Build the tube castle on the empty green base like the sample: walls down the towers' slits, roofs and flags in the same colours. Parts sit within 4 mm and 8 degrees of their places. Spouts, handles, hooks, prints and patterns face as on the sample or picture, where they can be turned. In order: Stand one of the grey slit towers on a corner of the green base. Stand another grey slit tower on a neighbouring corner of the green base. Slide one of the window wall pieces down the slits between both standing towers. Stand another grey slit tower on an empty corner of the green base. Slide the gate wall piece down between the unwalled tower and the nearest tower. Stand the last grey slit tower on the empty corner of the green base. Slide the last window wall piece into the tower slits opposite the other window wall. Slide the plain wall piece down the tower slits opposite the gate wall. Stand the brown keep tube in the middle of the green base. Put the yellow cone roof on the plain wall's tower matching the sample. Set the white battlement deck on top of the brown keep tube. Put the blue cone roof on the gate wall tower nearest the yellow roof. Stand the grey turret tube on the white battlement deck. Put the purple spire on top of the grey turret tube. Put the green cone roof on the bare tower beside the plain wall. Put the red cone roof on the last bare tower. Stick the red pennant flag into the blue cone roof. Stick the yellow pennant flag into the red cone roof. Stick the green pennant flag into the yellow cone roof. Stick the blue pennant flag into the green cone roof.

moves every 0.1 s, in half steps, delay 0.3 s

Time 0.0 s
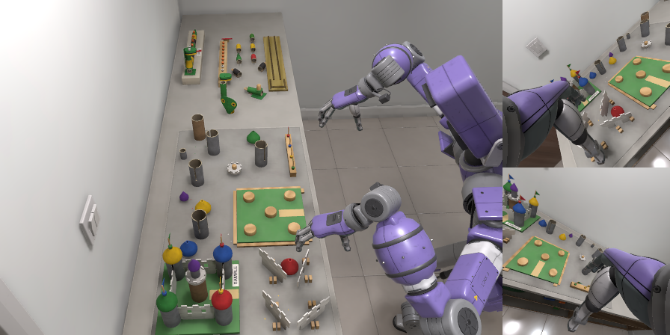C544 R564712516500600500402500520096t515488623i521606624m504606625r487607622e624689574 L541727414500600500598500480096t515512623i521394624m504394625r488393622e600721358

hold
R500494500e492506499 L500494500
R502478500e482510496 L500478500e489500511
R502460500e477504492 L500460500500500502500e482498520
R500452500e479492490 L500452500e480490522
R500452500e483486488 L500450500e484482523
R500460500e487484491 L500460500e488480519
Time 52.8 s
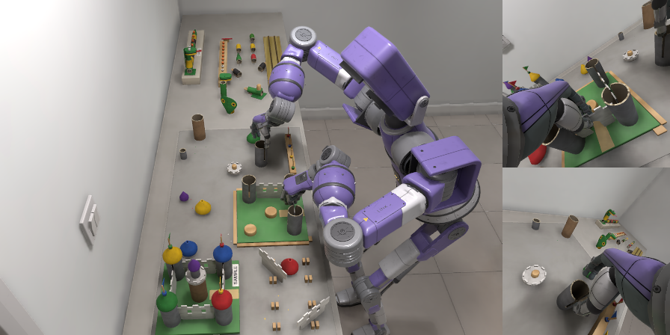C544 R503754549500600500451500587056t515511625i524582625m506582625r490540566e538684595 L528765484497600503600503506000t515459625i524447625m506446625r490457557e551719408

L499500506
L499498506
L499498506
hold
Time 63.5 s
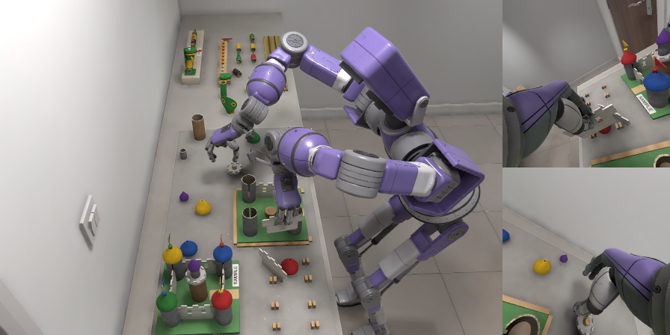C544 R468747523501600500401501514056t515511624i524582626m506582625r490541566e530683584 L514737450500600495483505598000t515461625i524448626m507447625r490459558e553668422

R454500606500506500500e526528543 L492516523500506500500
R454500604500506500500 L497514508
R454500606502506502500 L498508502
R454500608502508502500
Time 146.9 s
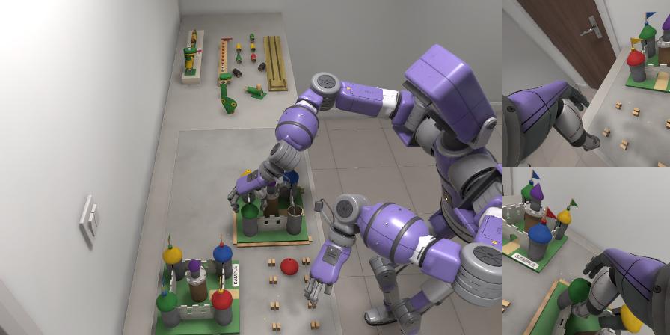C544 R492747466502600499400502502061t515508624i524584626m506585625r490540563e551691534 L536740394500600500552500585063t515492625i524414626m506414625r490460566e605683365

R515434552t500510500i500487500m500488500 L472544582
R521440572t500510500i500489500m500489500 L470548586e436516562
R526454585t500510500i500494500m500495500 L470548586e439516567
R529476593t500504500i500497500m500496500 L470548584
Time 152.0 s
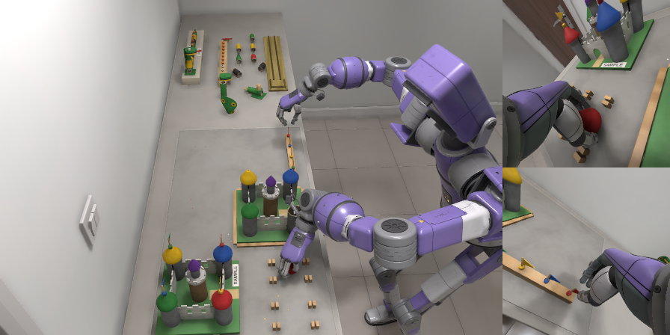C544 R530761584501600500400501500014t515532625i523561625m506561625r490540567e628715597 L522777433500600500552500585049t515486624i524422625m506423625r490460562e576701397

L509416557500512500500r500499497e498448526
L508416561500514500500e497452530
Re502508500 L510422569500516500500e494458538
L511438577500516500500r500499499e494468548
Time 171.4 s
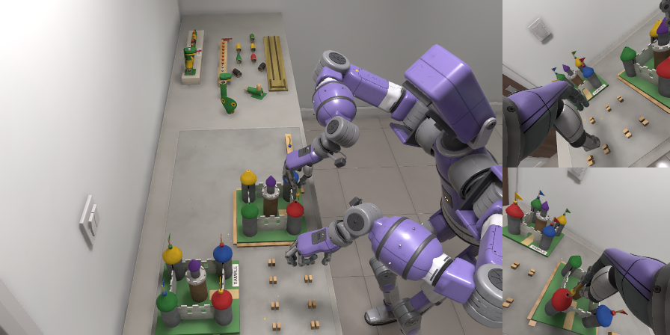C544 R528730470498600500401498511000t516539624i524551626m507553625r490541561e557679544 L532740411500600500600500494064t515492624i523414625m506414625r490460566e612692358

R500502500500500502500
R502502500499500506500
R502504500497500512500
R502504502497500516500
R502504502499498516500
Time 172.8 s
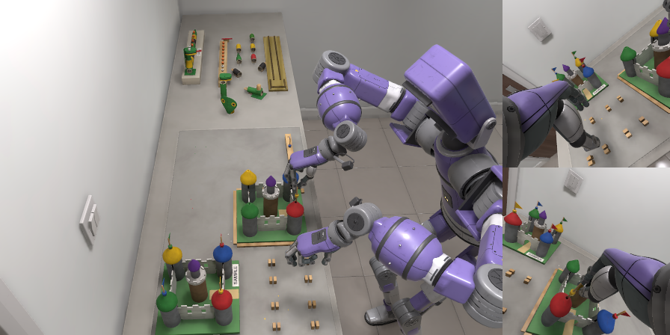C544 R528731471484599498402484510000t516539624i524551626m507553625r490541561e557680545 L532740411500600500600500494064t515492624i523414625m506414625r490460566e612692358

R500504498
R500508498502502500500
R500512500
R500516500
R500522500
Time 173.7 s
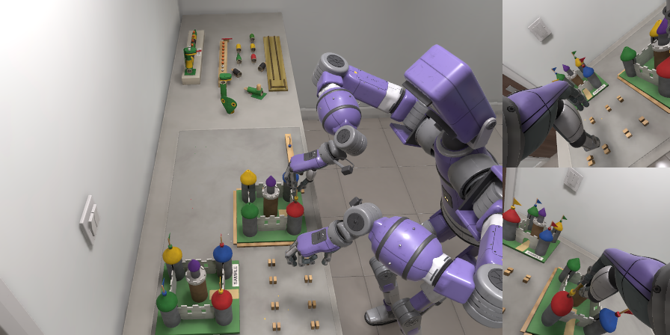C544 R528736471484599499402484511000t516539624i524551626m507553625r490541561e555682543 L532740411500600500600500494064t515492624i523414625m506414625r490460566e612692358

R500502500
hold
hold
R500502500
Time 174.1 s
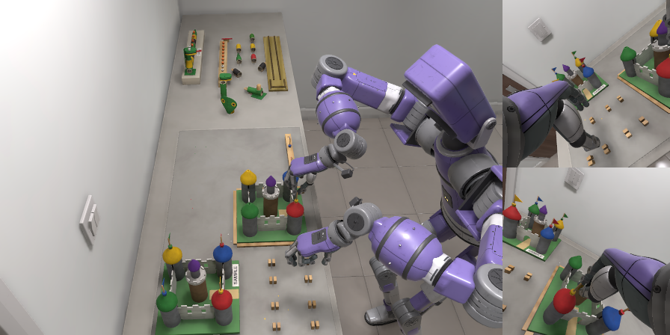C544 R528737470484599499402484511000t516539624i524551626m507553625r490541561e555683543 L532740411500600500600500494064t515492624i523414625m506414625r490460566e612692358

R500504500t500503499m500499499
Rt500501500i500499500m500499500
R500502500t500499500i500501500m500501500
Rt500499500i500502500m500501500
Rt500498500i500504501m500502500
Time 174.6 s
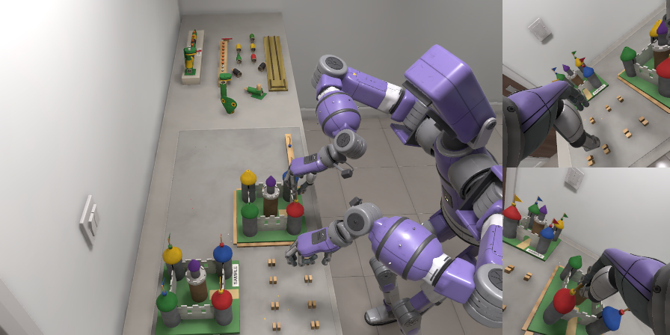C544 R528738470484599499402484511000t515539624i524551626m507554625r490541561e555683543 L532740411500600500600500494064t515492624i523414625m506414625r490460566e612692358

Rt500498500i500505501m500503500
Rt500494500i501510501m500506500r500500501
Ri501513501m500506500r500499503
Rt500497500i501511500r500499504
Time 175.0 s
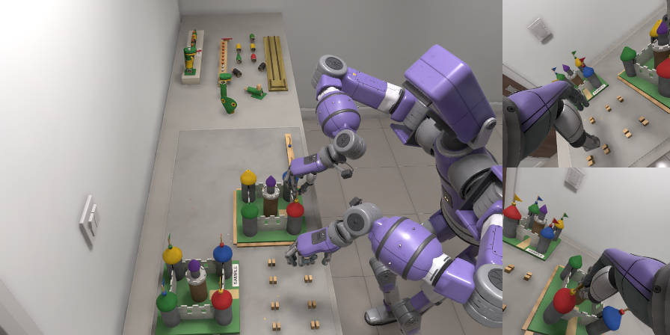C544 R528738470484599499402484511001t515537624i524551626m507555625r490541561e555683543 L532740411500600500600500494064t515492624i523414625m506414625r490460566e612692358

Ri500504498
Rr500500502
hold
Rr500500501
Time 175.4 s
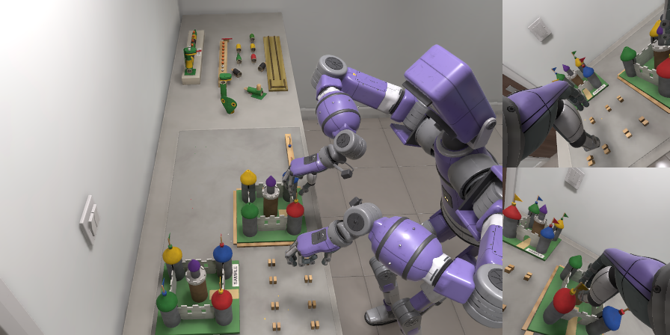C544 R528738470484599499402484511015t515532624i524562626m507561625r490540564e555683543 L532740411500600500600500494064t515492624i523414625m506414625r490460566e612692358

hold
R500498500
hold
R500496500
R500488500
R500478500
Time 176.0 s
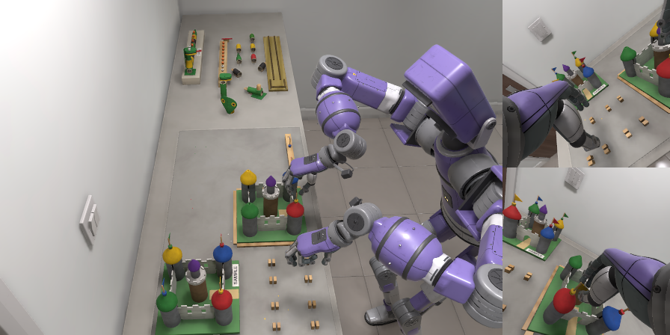C544 R528737470484599499402484511015t515532624i524561626m507562625r490540566e555683543 L532740411500600500600500494064t515492624i523414625m506414625r490460566e612692358

R500462502
R499450508e515470513
R501454528500498498500
R501462550500498496500
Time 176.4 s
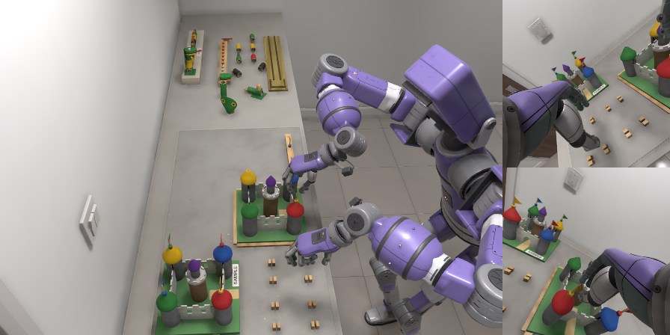C544 R528733471484599499402484511015t515532624i524561626m507562625r490540566e556681544 L532740411500600500600500494064t515492624i523414625m506414625r490460566e612692358

R503480577501496494500
R503492593501494494500
R504500603501494492500
R506504609501494492500
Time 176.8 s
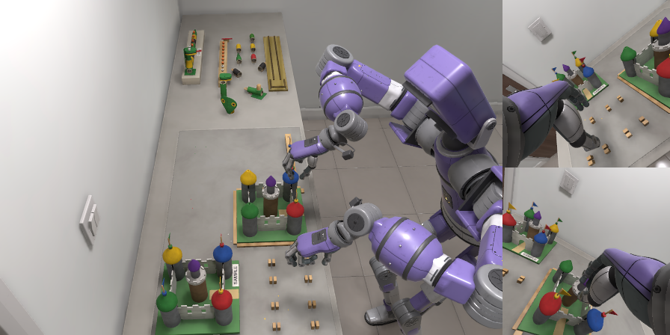C544 R528725480486599498401486509015t515532624i524561626m507562625r490540566e562679555 L532740411500600500600500494064t515492624i523414625m506414625r490460566e612692357

R504508607501494492500
R504514607503494492500
R505530599503496492500
R503548593503496492500
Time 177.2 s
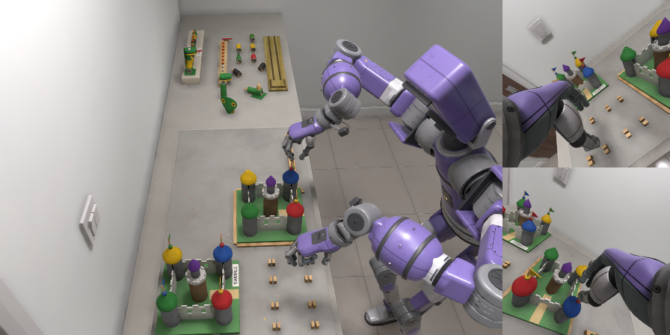C544 R530726502491600498400491505015t515532624i524561626m507562625r490540566e575687576 L532740411500600500600500494064t515492624i523414625m506414625r490460566e612692357

R502566583501496494500
R503574575500496496500
R503580571502496496500
R504582565502496496500
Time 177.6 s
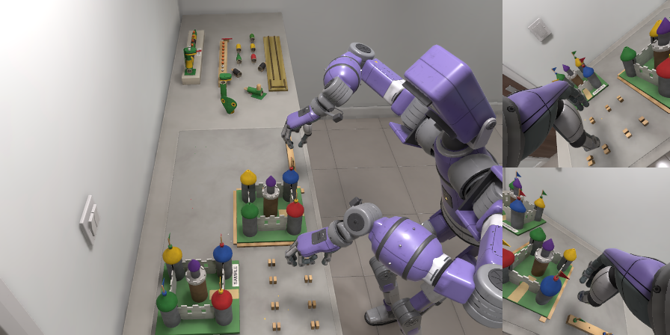C544 R531735521496600499400496501015t515532624i524561626m507562625r490540566e591698589 L532740411500600500600500494064t515492624i523414625m506414625r490460566e612692357

R503580553500498496500
R502574540500498496500
R500556524
R501536512
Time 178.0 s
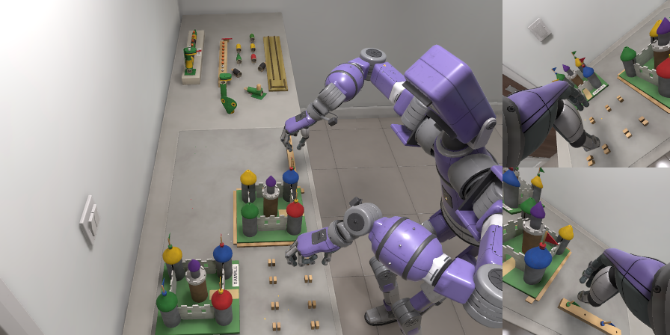C544 R532752534499600500400499498015t515532624i524561626m507562625r490540566e604706594 L532740411500600500600500494064t515492624i523414625m506414625r490460566e612692357

R500518504
R500508502
hold
R500502500
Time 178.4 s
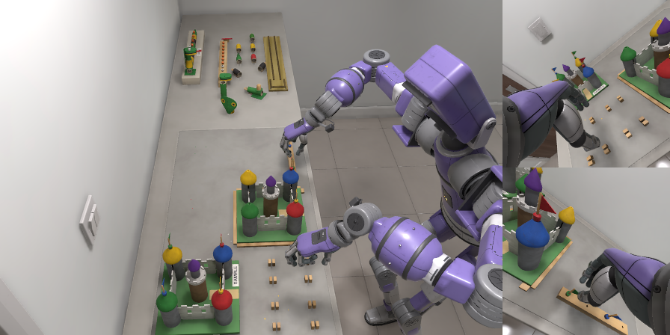C544 R532760538500600500400500498015t515532624i524561626m507562625r490540566e607707595 L532740411500600500600500494064t515492624i523414625m506414625r490460566e612692357

hold
hold
R500510498500504500500
R502520498500506500500
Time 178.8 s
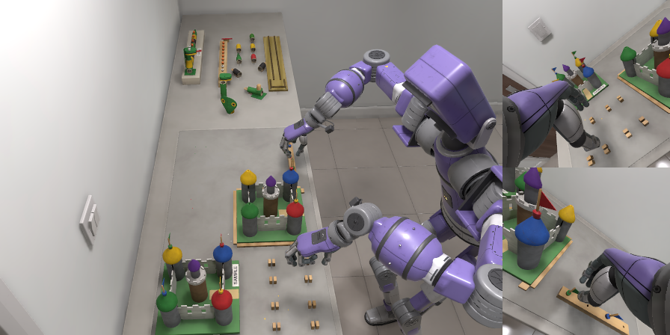C544 R532761538500600500400500498015t515532624i524561626m507562625r490540566e607707595 L532740411500600500600500494064t515492624i523414625m506414625r490460566e612692358

R502532500500506500500
R500534500t500503500i500496500m500497500
R500526500t500505500i500494500m500495500
R500514500t500505500i500494500m500495500
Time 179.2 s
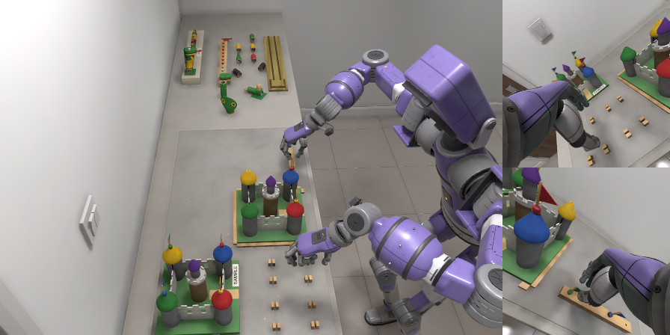C544 R532765538500600500400500501015t515532624i524561626m507562625r490540566e606707595 L532740411500600500600500494064t515492624i523414625m506414625r490460566e612692358

Rt500505500i500494500m500495500
Rt500505500i500494500m500495500
Rt500505500m500495500
Rt500501500i499497499m500499500
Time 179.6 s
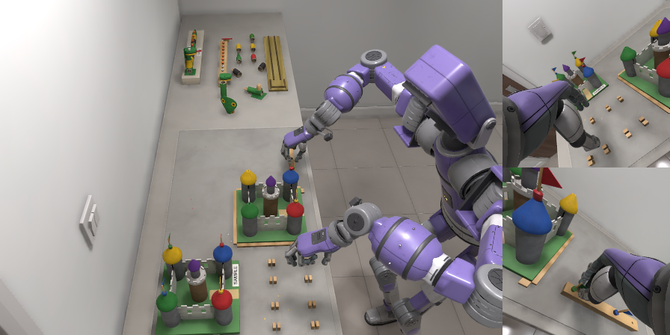C544 R532768538500600500400500501003t515537624i524555626m507556625r490540566e605707595 L532740411500600500600500494064t515492624i523414625m506414625r490460566e612692358

Rt500505498i499496498m499498498r500500499
Ri499497499r500500497
R500498500t501507498i499496499m499496499
R500490500m500496499r500500497
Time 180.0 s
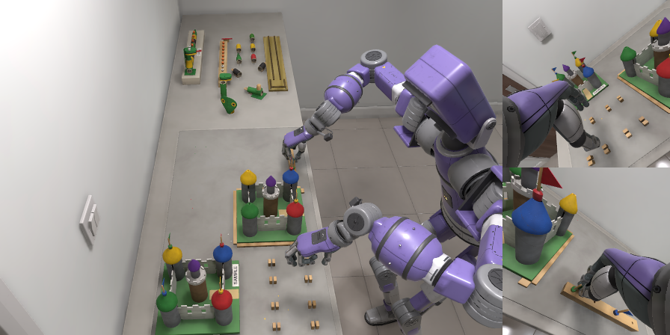C544 R532768538500600500400500501000t515539625i524551626m507554626r490540566e605707595 L532740411500600500600500494064t515492624i523414625m506414625r490460566e612692358

R498478498
R494460495
R489446491t500506498r500501499
R474440477
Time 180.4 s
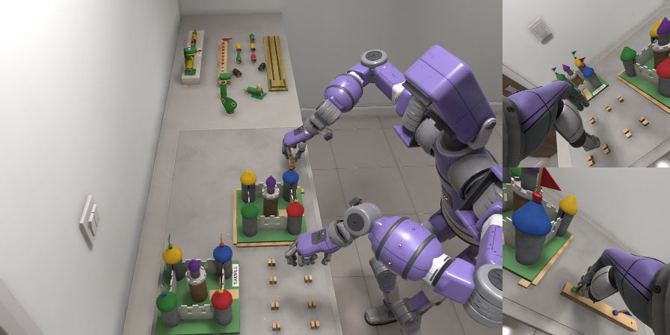C544 R532766538500600500400500501000t515539625i524551626m506553626r490540562e606707595 L532740411500600500600500494064t515492624i523414625m506414625r490460566e612692358

R457438464500502500500
R440438450
R433440445500502502500
R429442441
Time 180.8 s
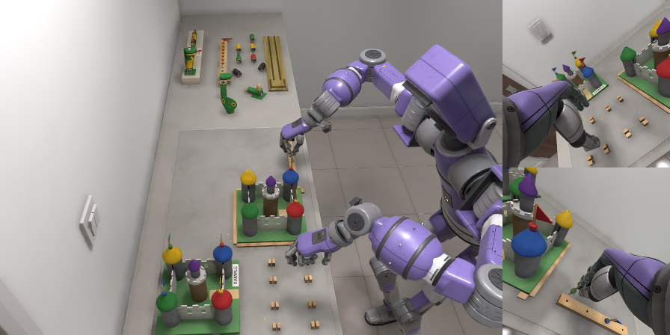C544 R527754534500600500400500502000t515539625i524551626m507553626r490541561e599705593 L532740411500600500600500494064t515492624i523414625m506414625r490460566e612692358

R427442441502502504500e421464444
R429444441e427462443
R429442441500502502500e432462437
R427442439500502502500e436466434
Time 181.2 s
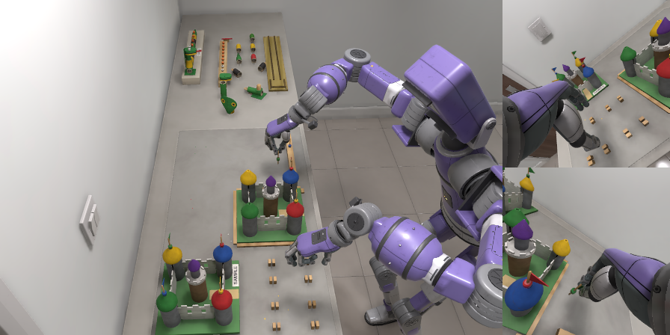C544 R512742522499600500400499503000t515539625i524551626m507553626r490541561e582699583 L532740411500600500600500494064t515492624i523414625m506414625r490460566e612692358

R431446443e444466432
R444468455500502502500
R457486464
R474504477
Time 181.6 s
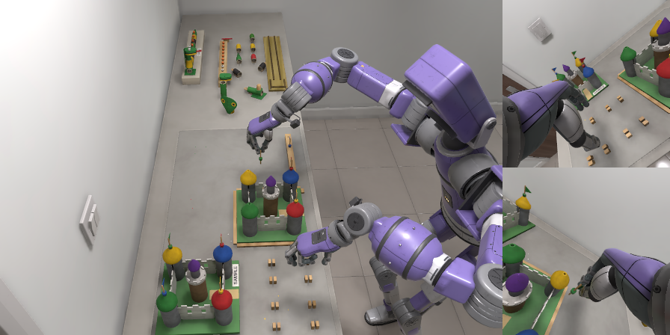C544 R498731510498600500400498504000t515539625i524551626m507553626r490541561e568691570 L532740411500600500600500494064t515492624i523414625m506414625r490460566e612692358

R487512491500500502500
R494512497
hold
hold
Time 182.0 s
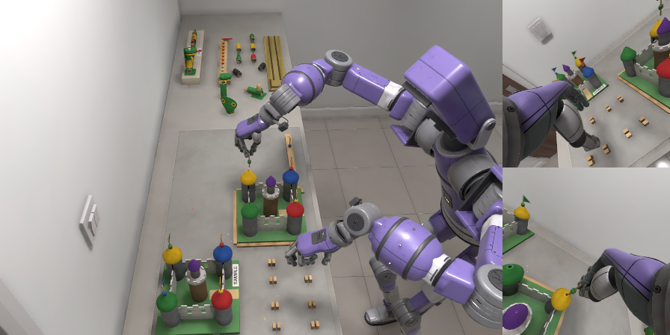C544 R491730505498600500400498505000t515539625i524551626m507553626r490541561e563690563 L532740411500600500600500494064t515492624i523414625m506414625r490460566e612692358

hold
R500502500502500504500
R500504500503502506500
R502508498
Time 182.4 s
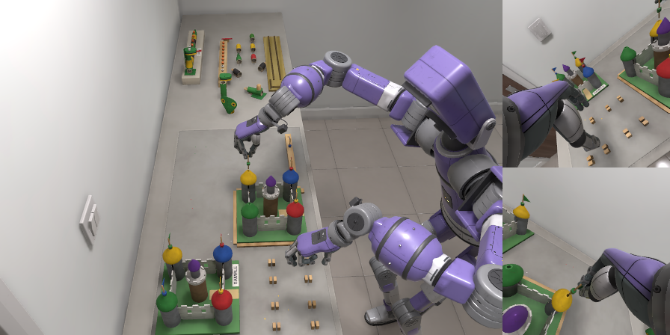C544 R491731504497600500400497505000t515539625i524551626m507553626r490541561e563690563 L532740411500600500600500494064t515492624i523414625m506414625r490460566e612692357

R502510498502500502500
R500512500
R500516500
R500522500
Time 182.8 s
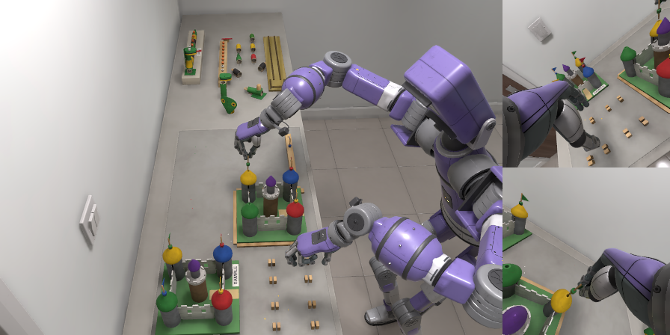C544 R491732504494600502400494505000t515539625i524551626m507553626r490541561e563691563 L532740411500600500600500494064t515492624i523414625m506414625r490460566e612692357

R500526500t501507498i500498499
R500522500
R500512500
R500506500
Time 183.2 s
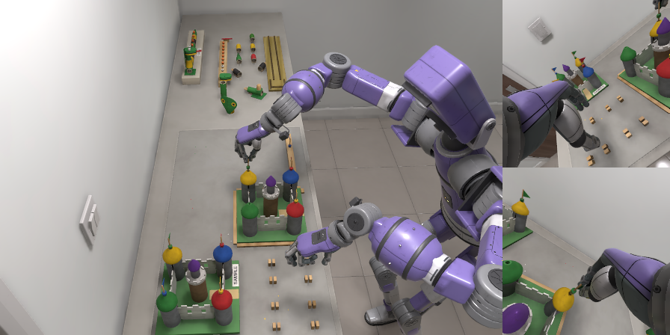C544 R491736504494600502400494505000t515539625i524551626m507553626r490541561e563693564 L532740411500600500600500494064t515492624i523414625m506414625r490460566e612692357

hold
hold
hold
Rt500505498
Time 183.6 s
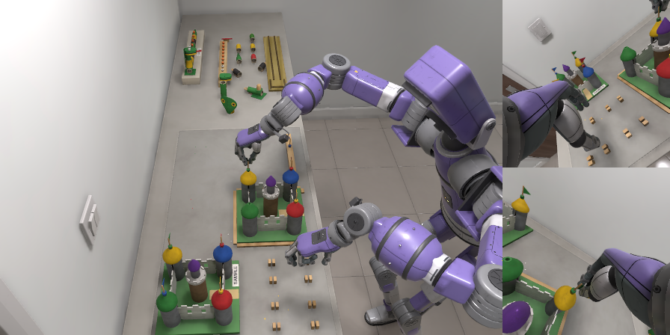C544 R491738504494600502400494505000t515539624i525551626m507553626r490541561e563693564 L532740411500600500600500494064t515492624i523414625m506414625r490460566e612692357

R500504500t500504499m500498499
Rt500501500i500499500m500499500
R500502500t500499500i500501500m500501500
Rt500499500i500502500m500502500
Rt500498500i500503500m500502500
Rt500498500i500503500m500503500
Rt500495500i500507500m500506500r500500501
Rt500495500i499508500m500506500r500499503
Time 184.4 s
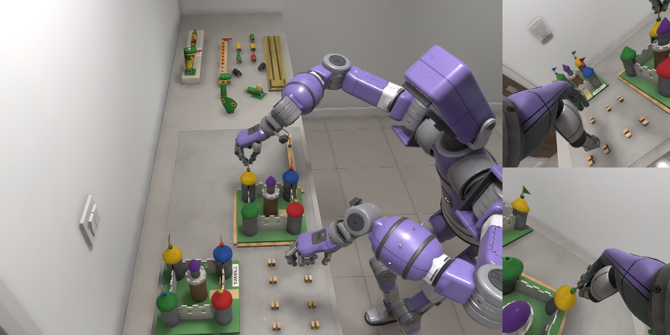C544 R491738504494600502400494505001t515537625i525553626m507554626r490541561e563693564 L532740411500600500600500494064t515492624i523414625m506414625r490460566e612692357

Rt500497500r500499504
hold
Rr500500502
hold
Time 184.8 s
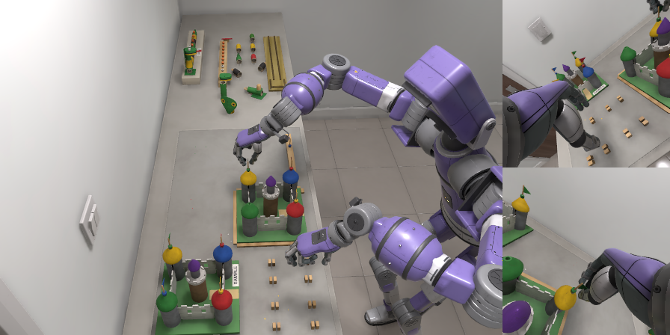C544 R491738504494600502400494505013t515533625i524560626m507561626r490541563e563693564 L532740411500600500600500494064t515492624i523414625m506414625r490460566e612692357

Ri500499500
hold
R500498500
hold
R500496500
R500488500
R502478500
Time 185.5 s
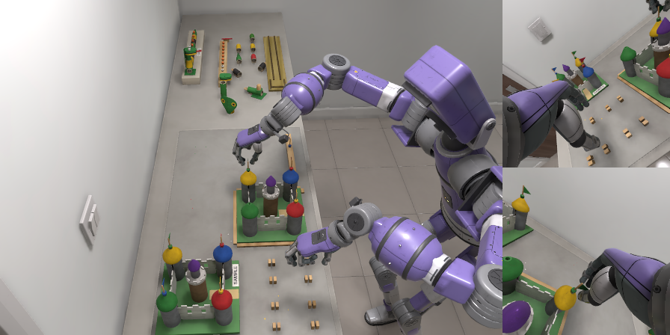C544 R491738504494600502400494505014t515532625i524561626m507561626r490540566e563693564 L532740411500600500600500494064t515492624i523414625m506414625r490460566e612692357

R502464502
R503452506
R514462521
R524480540
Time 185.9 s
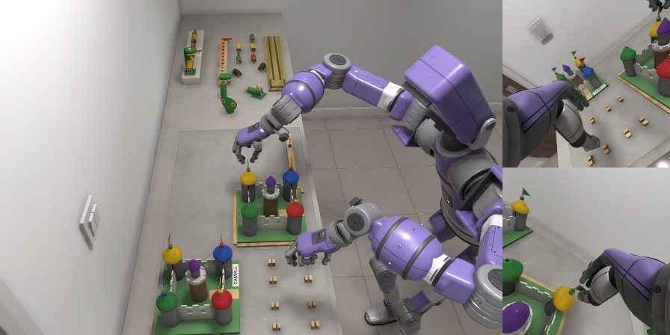C544 R491735504494600502400494505014t515532625i524561626m507561626r490540566e563692564 L532740411500600500600500494064t515492624i523414625m506414625r490460566e612692357

R536506562500498498500
R545524577
R550536585498498496500
R554540587498496496500
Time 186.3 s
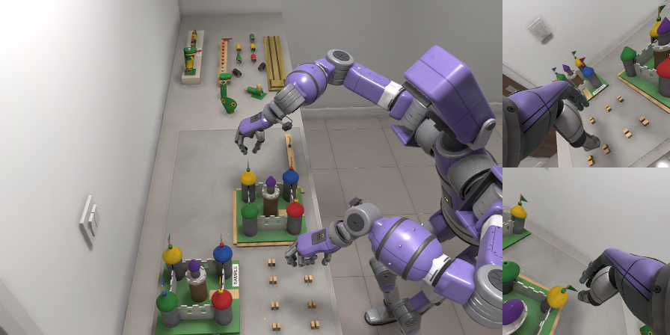C544 R495728510494600502400494505014t515532625i524561626m507561626r490540566e569691570 L532740411500600500600500494064t515492624i523414625m506414625r490460566e612692357

R554542587
R552542587500498498500
R552540585498498496500
R552540587498496496500
